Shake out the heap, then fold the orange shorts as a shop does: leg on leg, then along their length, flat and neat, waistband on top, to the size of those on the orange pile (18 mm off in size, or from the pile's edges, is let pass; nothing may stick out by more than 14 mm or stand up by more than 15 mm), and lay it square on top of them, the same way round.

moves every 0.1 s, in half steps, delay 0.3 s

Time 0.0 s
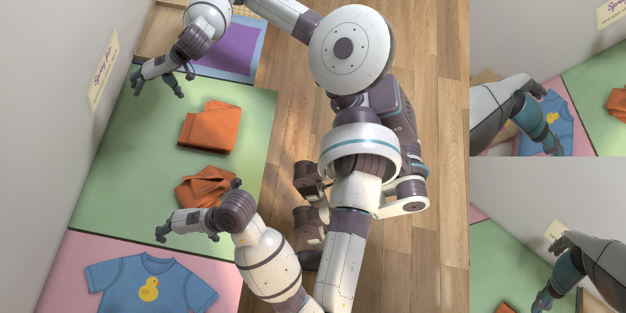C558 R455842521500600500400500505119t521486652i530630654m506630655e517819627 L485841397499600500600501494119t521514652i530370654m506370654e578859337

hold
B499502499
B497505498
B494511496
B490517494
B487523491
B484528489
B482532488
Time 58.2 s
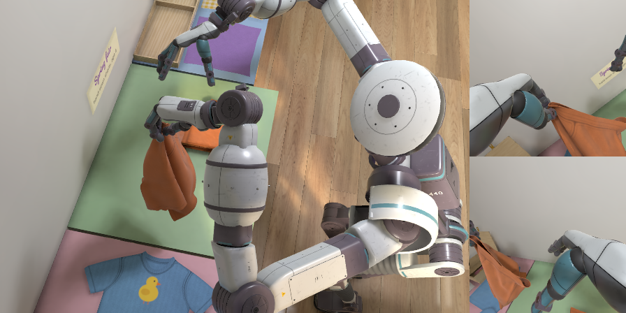C558 R480797500492574433401500511119t521487652i530628654m506630654e590801607 L468776438464593496590534474000t535445650i530427656m507439650e519803341

hold
hold
hold
hold
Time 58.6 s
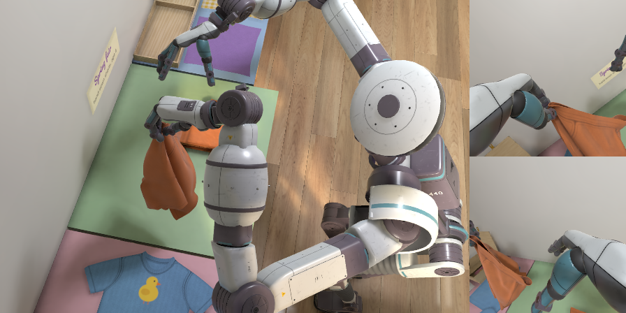C558 R480797500492574433401500511119t521487652i530628654m506630654e590801607 L468776438464593496590534474000t535445650i530427656m507439650e519803341

hold
hold
hold
hold
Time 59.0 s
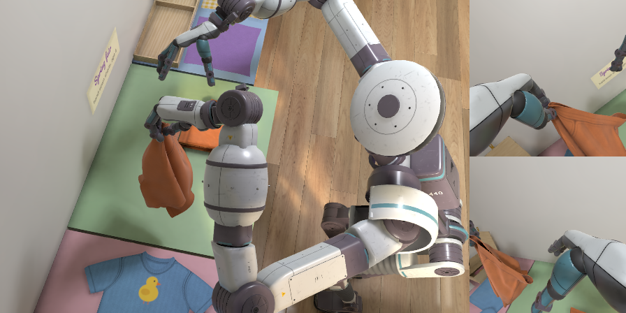C558 R480797500492574433401500511119t521487652i530628654m506630654e590801607 L468776438464593496590534474000t535445650i530427656m507439650e519803341

hold
hold
hold
hold
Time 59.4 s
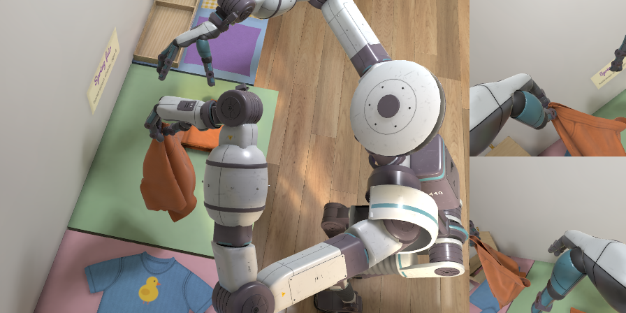C558 R480797500492574433401500511119t521487652i530628654m506630654e590801607 L468776438464593496590534474000t535445650i530427656m507439650e519803341

hold
hold
hold
hold
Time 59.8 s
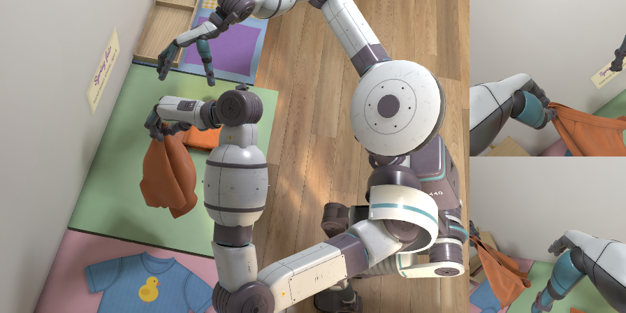C558 R480797500492574433401500511119t521487652i530628654m506630654e590801607 L468776438464593496590534474000t535445650i530427656m507439650e519803341

hold
hold
hold
hold
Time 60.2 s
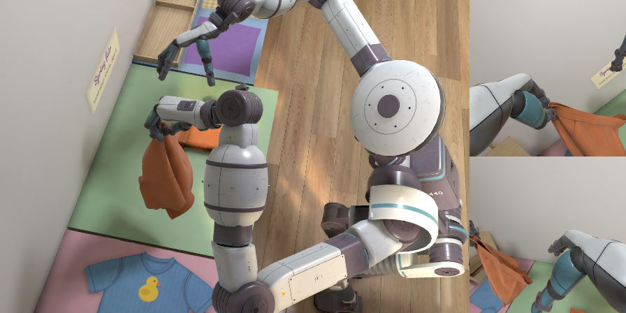C558 R480797500492574433401500511119t521487652i530628654m506630654e590801607 L468776438464593496590534474000t535445650i530427656m507439650e519803341

hold
hold
hold
hold
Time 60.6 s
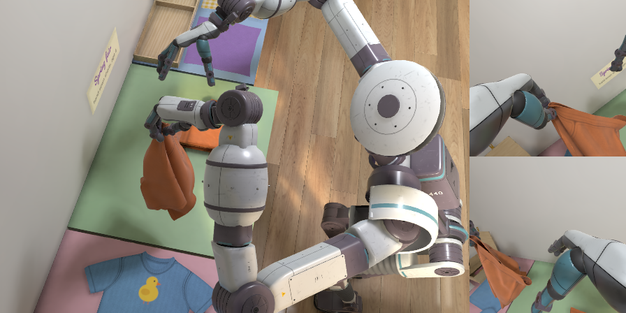C558 R480797500492574433401500511119t521487652i530628654m506630654e590801607 L468776438464593496590534474000t535445650i530427656m507439650e519803341

hold
hold
hold
hold
hold
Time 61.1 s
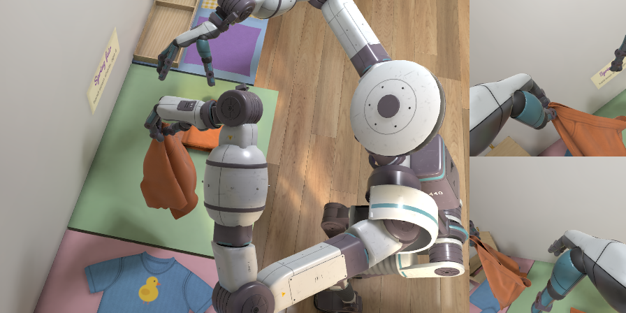C558 R480797500492574433401500511119t521487652i530628654m506630654e590801607 L468776438464593496590534474000t535445650i530427656m507439650e519803341

hold
hold
hold
hold
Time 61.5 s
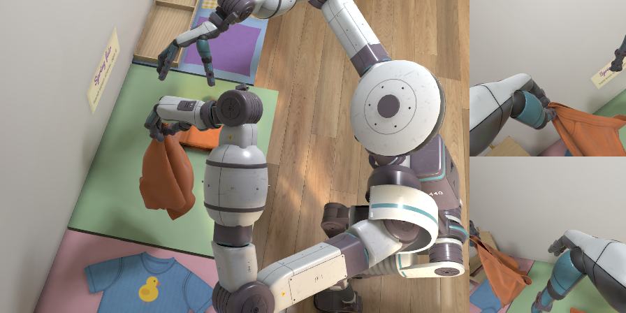C558 R480797500492574433401500511119t521487652i530628654m506630654e590801607 L468776438464593496590534474000t535445650i530427656m507439650e519803341

hold
hold
R500506500497502499500t500501500i500499500m500498500 L500498500
R501512502495504498500 L498498501
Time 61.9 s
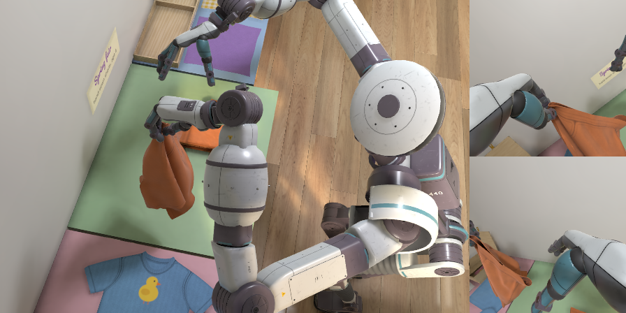C558 R480797500492574433401500511119t521487652i530628654m506630654e590801607 L468776438464593496590534474000t535445650i530427656m507439650e519803341

R501518502490506498500t500501501 L496498502500498500500
R501518502488508497500t500502501i500502499m500497500 L496498502500496500500
R503520501488510497500 L495496503500496500500
R502520499488510497500 L492496502500496500500
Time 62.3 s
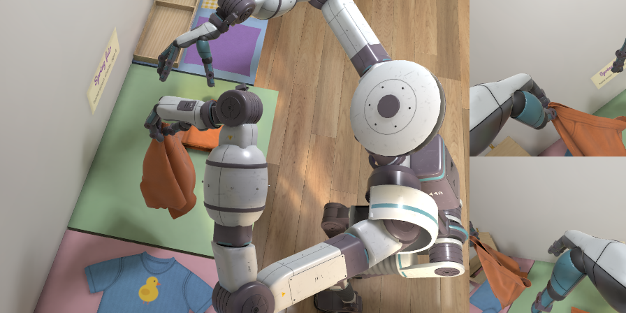C558 R480798500492573432401501513118t521488652i529624655m506629654e590801608 L468776438464593496590534474000t535445650i530427656m507439650e519803341

R502524499486510498500t500502500i500506498 L490496502500496500500
R500526500485510496500t500506501i500503499m500498500 L490494502501494502500
R502526499485512496500t500501500i501506498 L488494503501494502500e501484506
R501524497483512497500t500503500i501502498m500495500 L488494503500494500500e504480500
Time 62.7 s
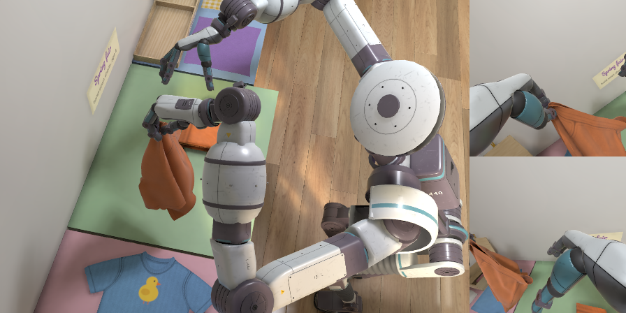C558 R480801500489567427402504519113t521490653i529621656m506626654e593804609 L466776438464593495591534476000t534445650i530427656m507439650e518802343

R503526497483512497500i500503498e515514509 L488494503500492500500
R501528497482512495500t500504500i500503498m500495500e515514509 L486494504500492500500
R500524496483512497500t500503500 L485492505500492500500e499482512
R500528496480514496500t500504500i500503498m500496500 L484496503500492500500e502480508
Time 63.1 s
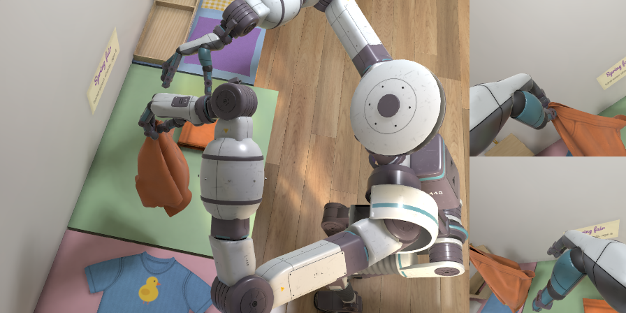C558 R480806499484559421404509526108t521493653i530620656m506624654e596808611 L464775439464593494592534480000t534445650i530427656m507439650e518800344

R502524495480514496500t500501500m500499500 L484492503499492503500e503480505
R502528495480514496500t500508501m500496500 L484492503501492502500
R501526493481514498500t500500499i501510497m500498500 L484494503500492500500
R499526494480514496500t500503499i501507497m500495500 L483492506500492500500
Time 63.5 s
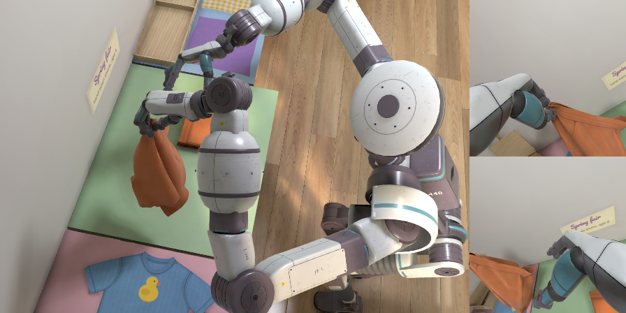C558 R480811498479549416407515533100t522498653i529618657m506618654e598811613 L461774439465593492593534485000t534445650i530427656m507439650e518796346

R500524491482512495500t500501499i500503497 L483494506500492500500
R500524491483512497500t500503500i500497498m500496500 L485492505501490502500
R497524488485512496500i500496498 L486492502499490503500
R493522485485512496500t500503500i500494499m500498500 L484492503498492501500i499524490
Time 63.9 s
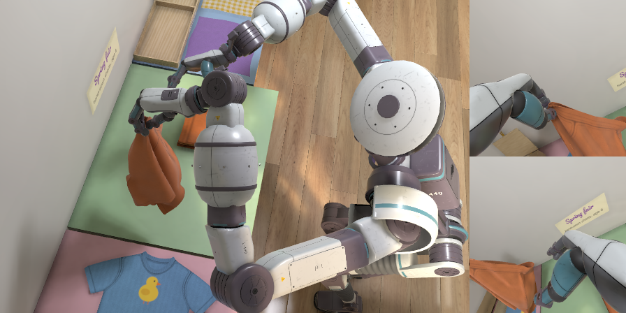C558 R479816497471538412411523539095t522501653i530619657m506615654e600815614 L457773440465593490594534490000t534445650i530427656m507439650e517794349

R489520481485512496500 L484494503500492500500
R486522480486512498500t500503500i500495500m500498500 L484494503500492500500
R485520478486510498500t500506500m500498500 L486494504500492500500e501484511
R485518478486510498500t500510500i500495500m500496500 L487494506500494500500e503480507
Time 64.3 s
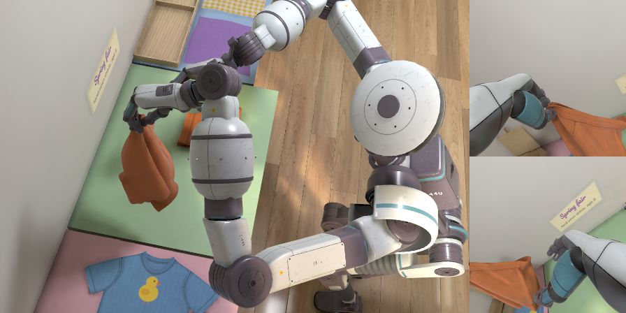C558 R479820495465529411415530543088t522504653i530615655m506611654e598819613 L454771440466593487594534496000t534445650i530427656m507439650e516792352

R485516476486510498500t500501500i500497500m500498500 L488494503501494502500e503480507
R485516476486510498500 L490494502501494502500
R485516476488508497500i500499500e471520485 L489498501
R485514478488508497500t500499500m500499500e474518486 L490496502500496500500
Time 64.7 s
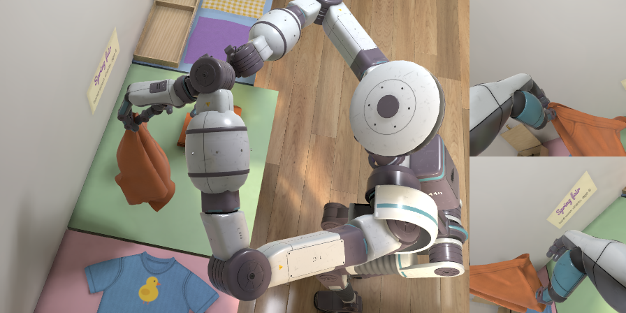C558 R475824490458520411419536546077t522511653i530609654m506609654e593824612 L451770441467593486594534501000t533445650i529427655m507439650e516789355

R484512481490508498500i500499500e473524484 L492496502500496500500
R486510480490508498500t500501500i500499500e473534484 L496496502
R487510482490508498500i500499500m500499500e472538482 L498498501500498500500
R488508484493506499500e477536484 L498498501
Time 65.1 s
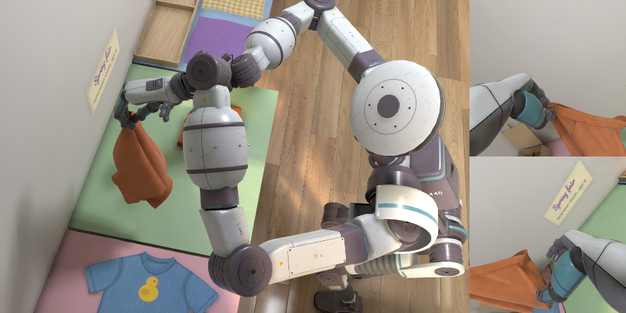C558 R472826486453513413423542548078t522509653i530607654m506607654e588828609 L449770441467593485594534504000t533445650i529427656m507439650e516788356

R493506490496504500500 L498498501
hold
hold
hold
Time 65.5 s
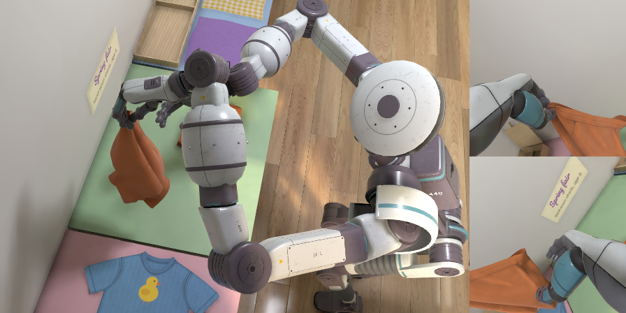C558 R469828482450509414426546548076t522510653i530606654m506606654e582835605 L448769442467593484594534506000t533445650i529427656m507439650e516787358

hold
hold
hold
hold
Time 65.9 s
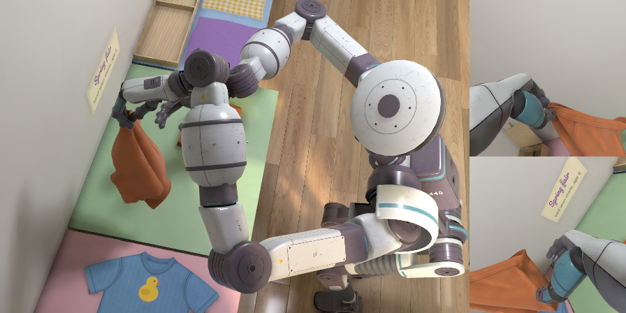C558 R469828482449508415426546549076t522510653i530606654m506606654e582836605 L448769442467593484594534506000t533445650i529427656m507439650e516787358

R501496497499502498500t500501500
R499494494500504496500t500505500i500497500m500499500e488510492
R498492490500506496500t500502500i500498500e481516487
R496492486499506494500t500504500i500495500m500495500e474516481
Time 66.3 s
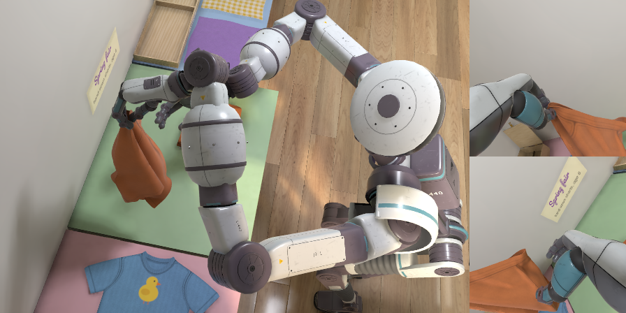C558 R469828482449508415426547549076t522510653i530606654m506606654e582836605 L448769442467593484594534506000t533445650i529427656m507439650e516787358

R497490484499508494500t500505500m500498500e470514479
R495492480501508493500t500513500i500492500m500496500e467514476
R492492477501508493500t500501500i500498500e462514471
R490496474501510493500t500501500i500497500m500495500e459516468
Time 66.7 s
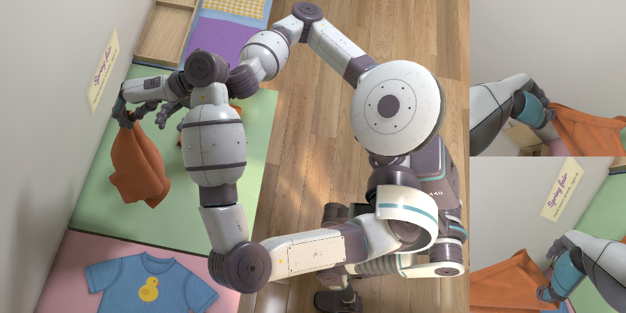C558 R468827480446509416429549551071t522513653i529603654m506604654e579838603 L448769442467593484594534506000t533445650i529427656m507439650e516787358

R489498472498510492500m500495500e456524461
R487496471498510492500t500505500i500496500m500499500e452532454
R486498469500510491500t499500500i500499500m500499500e450540448
R483498468501510493500t500503500i500496500m500497500e450542444
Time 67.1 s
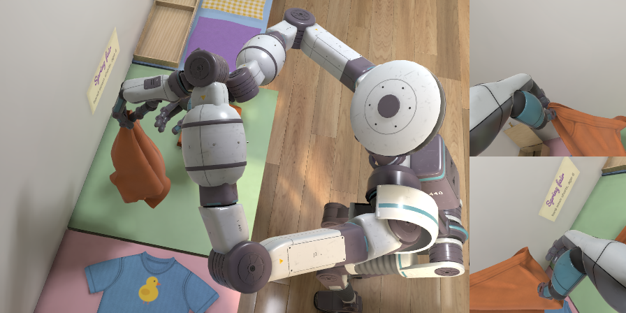C558 R467826476442513420435552555060t522519653i529598654m506600654e571841597 L448769442467593484594534506000t533445650i529427656m507439650e516787358

R480500467t500502500m500495500e457546445
R478504466t500504500i500496500m500495500e464550446
R474508468m500499500e469554446
R473508471t500510498i500493499m500497499e470554445
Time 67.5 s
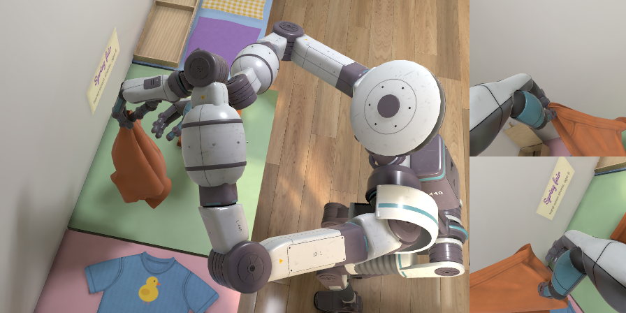C558 R464825471438516423441556559055t521521653i529596654m506598654e561848587 L448769442467593484594534506000t533445650i529427656m507439650e516787358

R474508472t500501500i500499500m499498500e475554446
R477506475t500502500i500498500e480552447
R487504482t501510499i500493499m500496500e487542458
R494502492t500501500i500498500m500498500e494532472
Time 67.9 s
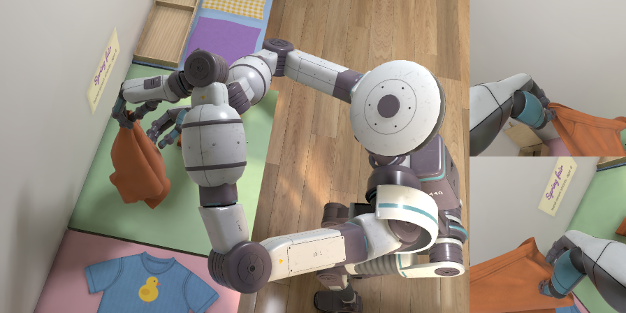C558 R460826465437516424443556560047t522524653i529591654m506593654e555858576 L448769442467593484594534506000t533445650i529427656m507439650e516787358

R498500496t500501501i501498501m500496501
Rt500503500i500498500m500498500
R498500496t501517496i500489497m500494498
R497500497t502529491i500481494m500490496
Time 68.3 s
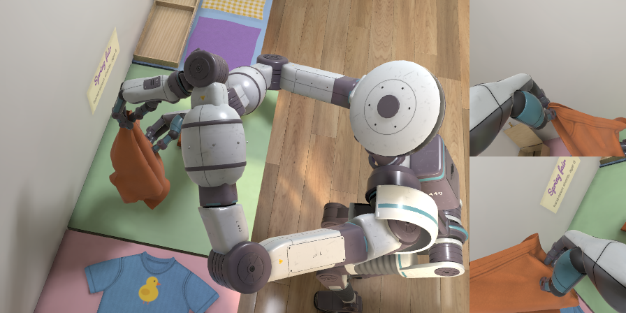C558 R456827460437516424443556560033t522533652i529584654m506589654e551867568 L448769442467593484594534506000t533445650i529427656m507439650e516787358

R497500497t502525492i500484495m500491497
R497502497i500490498m500493499
R498502496i499491498m501495500
R498500496t502510497i499490498m500496500
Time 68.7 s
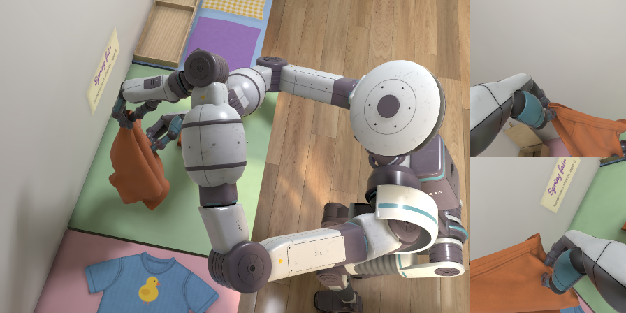C558 R455827460437516424443556560011t523547649i530574651m506582652e551868567 L448769442467593484594534506000t533445650i529427656m507439650e516787358

R498500496t502512496i500488496m500495499
R498500496i500487496
Rt502510497i500489497m500497500
Rt501506499i499491498m500500502
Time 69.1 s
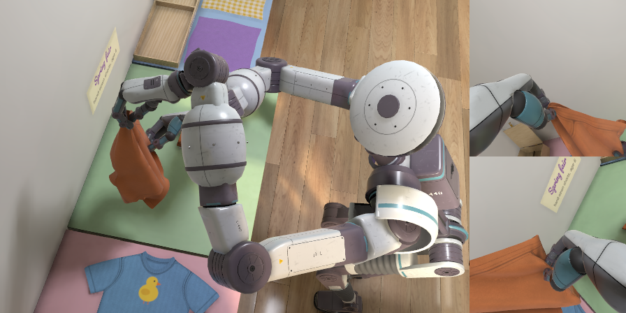C558 R455828459437516424443556560000t522553648i529572652m506574651e551868566 L448769442467593484594534506000t533445650i529427656m507439650e516787358

Rt502510497i499489497m500499501
Rt502509497m500498500
Rt502515494i500485494m500495498
Rm500496499
Rt503518493i500483494m500496499
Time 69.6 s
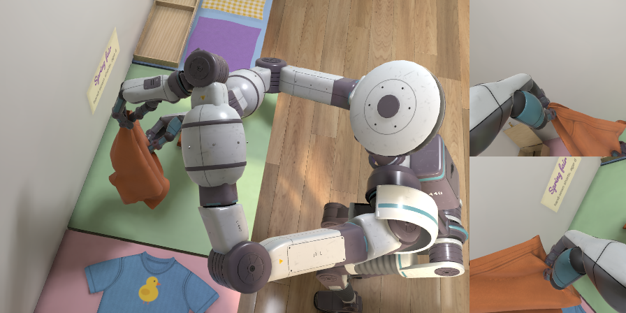C558 R454828459437516424443556560000t522553650i529571654m506570652e550868566 L448769442467593484594534506000t533445650i529427656m507439650e516787358

Rt503519493
Rt503519492i499482493m501496498
Rt503520491i499481492m501495498
hold
hold
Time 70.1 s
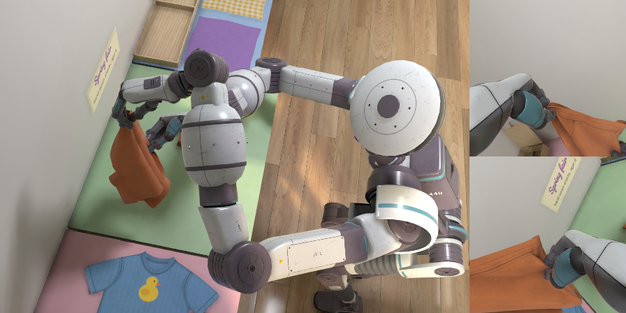C558 R454828459437516424443556560000t522554650i530571654m506568652e550868566 L448769442467593484594534506000t533445650i529427656m507439650e516787358

hold
R502496508504498500500 L499502494504500498500
R503494516507496501500 L499506487508502498500
R506490523510494502500 L498510481510504498500
R506490523512492501500 L500512480510506498500
R508488527514492502500 L498514481511506495500
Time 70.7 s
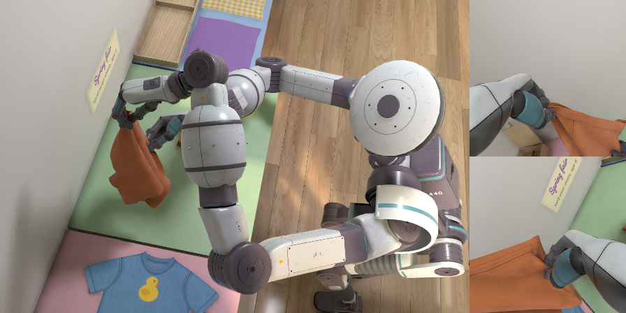C558 R455827460437517424442555560000t522554650i531571654m506568652e551867566 L448769441468594486594533506000t533445650i529427656m507439650e516787357

R508488527514492502500e513474534 L498516481514508496500
R508486532515492504500e516470534 L498520481515508495500
R507482530515490504500 L499524478515506495500
R510482531517490503500 L500524480515506495500
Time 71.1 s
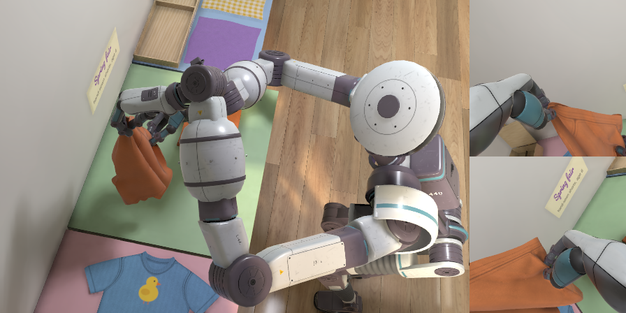C558 R456826464441523423438549562000t522554650i531571654m506568652e553864571 L448772438470595494595531505000t533445650i529427656m507439650e517792352

R512482530517490503500 L501530482515508495500
R511480533519490502500 L501532484517510494500
R510478531519488502500 L501536484517510494500
R510476531520488504500 L501538484519508493500e516540459
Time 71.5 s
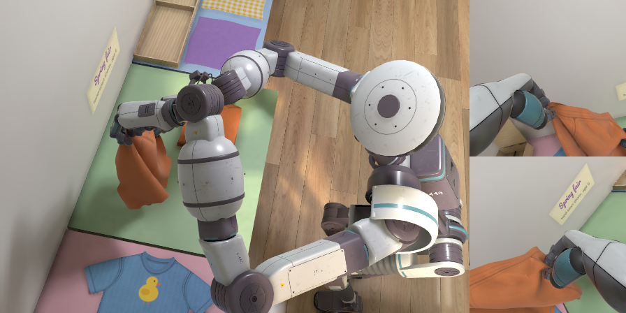C558 R458823470445529422434542562000t522554650i531571654m506568652e556859578 L448776435472596504596528504000t533445650i529427656m507439650e518799345

R511476528520488504500 L503540488519508493500e517538461
R510474526520490504500 L505540487519510493500
R509472524521488503500e511460524 L505544487519510493500
R510472522521488503500e509458520 L503544488521510493500
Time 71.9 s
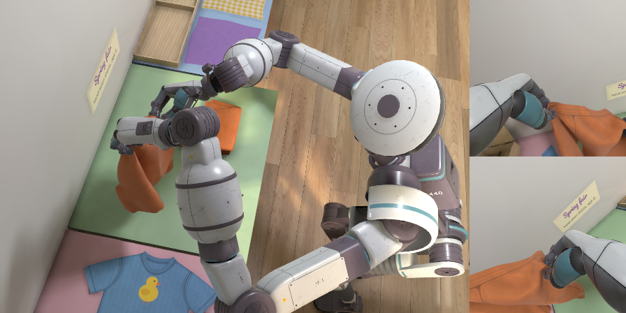C558 R460819477450539423428530562000t522554650i531571654m506568652e559853583 L448784432477595519597524500000t533445650i529427656m507439650e520807337

R509472520521488503500e508462516 L503546488521510493500
R509472515522488505500e506466513 L506548489521510493500
R509470514522488505500e505464511 L508548490519510493500
R511468510522488505500 L509550491519510493500
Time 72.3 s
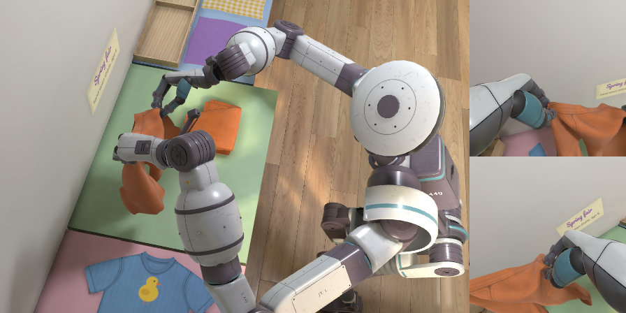C558 R462814481455548425423520560000t522554650i531571654m506568652e561845588 L449792430482593531598520497000t533445650i529427656m507439650e524816330

R510468507521488503500 L509548496521510493500
R509466505521488503500 L509550500521510493500
R509466505521488503500 L511548504521510493500
R509466505521488503500 L511546510521510493500
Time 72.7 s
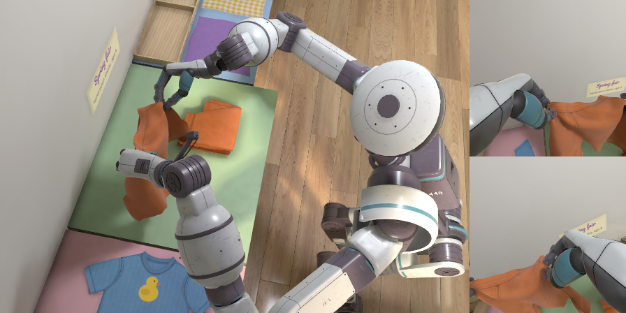C558 R465808484459559430417507555000t522554650i531571654m506568652e562838590 L451803429489588545598516492000t533445650i529427656m507439650e530826322

R509466505520488504500 L514544516519510493500
R511464504520488504500 L514540520519508493500e522530481
R511464504520488504500 L515538524519508493500
R510462502521488503500e497458497 L516534526519508493500
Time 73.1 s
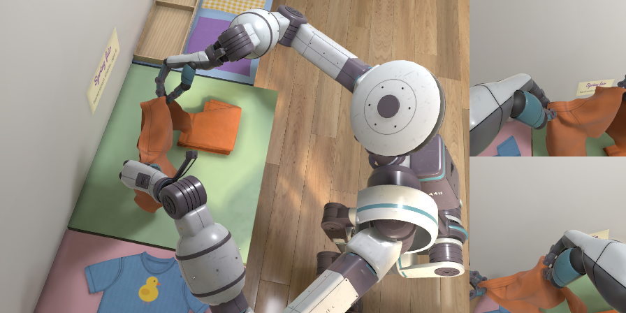C558 R467802485464568437412497548000t522554650i531571654m506568652e562831590 L454812431497581558598513487000t533445650i529427656m507439650e535834316

R507462501520490504500e500458500 L515532528519510493500
R507464501520490504500e499462498 L516526530518510496500
R507466501518490505500 L515522533518508496500
R507466501517490503500 L516522534515508495500
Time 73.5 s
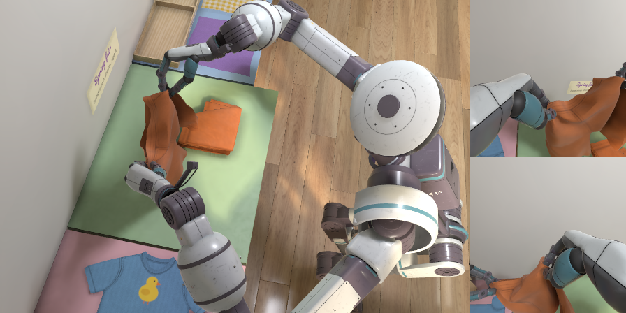C558 R469795486466576444409489539000t522554650i531571654m506568652e561824590 L457819436504573568598510483000t533445650i529427656m507439650e539840314

R507466501517490503500 L516518534515508493500
R507468501517492503500 L516514534515508495500
R508470498514492502500 L516510534515506495500
R508470498512492503500 L513508534514506496500
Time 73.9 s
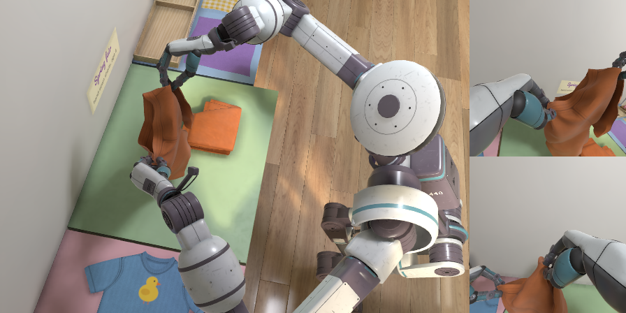C558 R470788487468582452407482531000t522554650i531571654m506568652e560817589 L461823443511565575597510478000t533445650i529427656m507439650e540846314

R506472499512492503500 L513506534512506497500
R504476500512494503500 L512506530510506498500
R504478498510494502500 L510502526509504496500
L508502516505502497500t491487494i500519493m500498501
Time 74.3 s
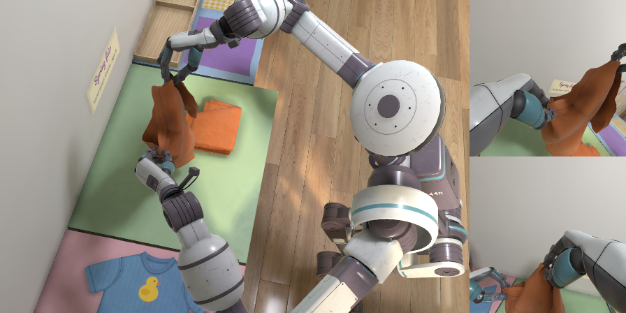C558 R472782487469586459406477523000t522554650i531571654m506568652e559811587 L464825450516557580596509474000t533445650i529427656m507439650e539851316

Lt490501500i500509497m499492503
Lt489510502i501502499m499489504
R500498500 Lt490511502i501501499
R500498500 Lt493509502
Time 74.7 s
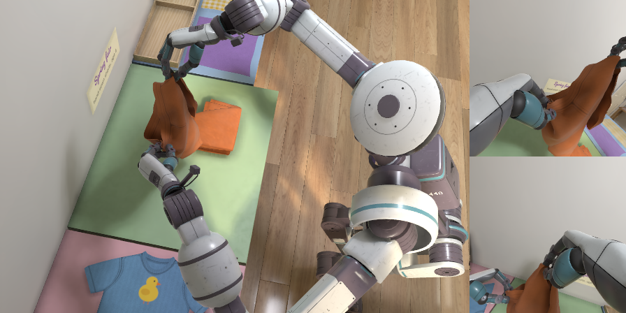C558 R472779487469587463405474519000t522554650i531571654m506568652e559808586 L466826455519553583596509472000t532445651i529427656m507438650e538854318

Lt497506501i500498500m500498501
Lt500504501i500497500m500496501
Lt501502500
Li500498500m500498500
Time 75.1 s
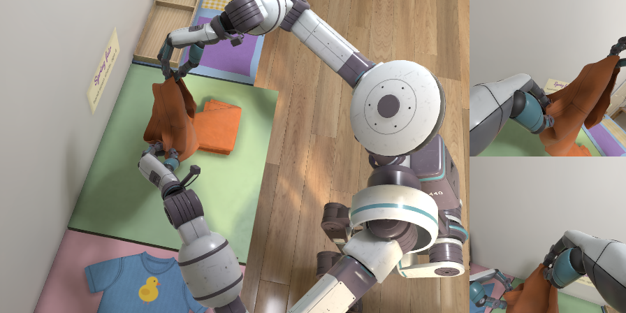C558 R472779487469587463405474519000t522554650i531571654m506568652e559808586 L466826455519553583596509472009t520457653i530428655m506428654e538854318

Lt501500500
Lt501503500i500496500m500497500
Li500497500
hold
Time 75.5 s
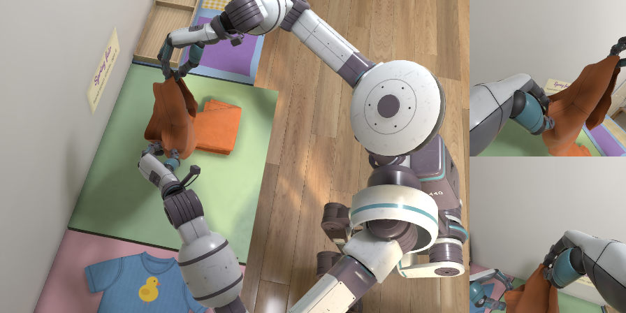C558 R472779487469587463405474519000t522554650i531571654m506568652e559808586 L466826455519553583596509472014t521460653i530425655m506425655e538854318

hold
Lt500503500i500497500m500497500
hold
hold
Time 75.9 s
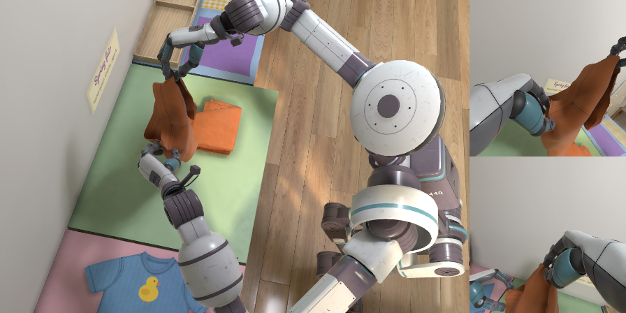C558 R472779487469587463405474519000t522554650i531571654m506568652e559808586 L466826455519553583596509472020t522462653i530422655m506422655e538854318

hold
hold
Li500499500m500499500
L497496495t500502500i500498500m500498500e502492495
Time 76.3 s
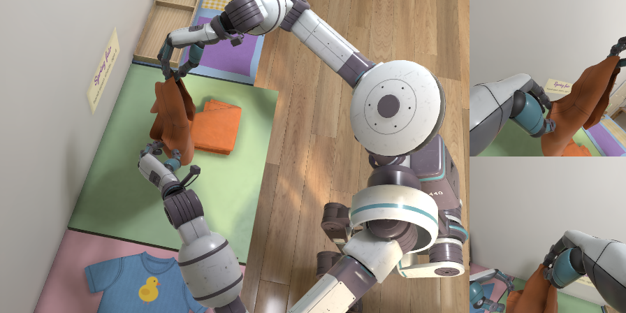C558 R472779487469587463405474519000t522554650i531571654m506568652e559808586 L466826455519553583596509472026t521465653i530419655m506419655e538854318

L497492488t500501500i500499500m500499500
L496488482t500504500i500496500m500496500
L497488479t500501500i500499500m500499500
L494486478t500504500i500496500m500496500
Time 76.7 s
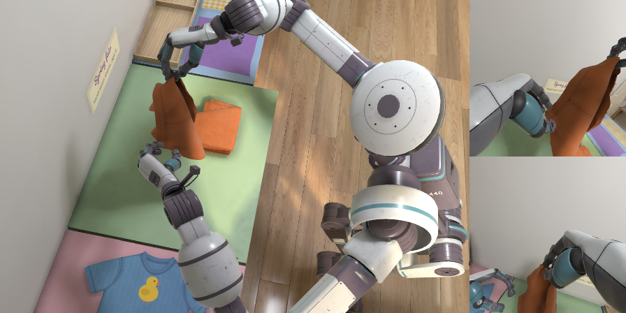C558 R472779487469587463405474519000t522554650i531571654m506568652e559808586 L466825455519553583596509472027t521465653i530418655m506418655e538854318

L494486477t500501500i500499500m500499500
L495484474t500504500i500496500m500496500
L494482472t500501500i499500500m500500499
L494482472t500504500i500497500m500497500
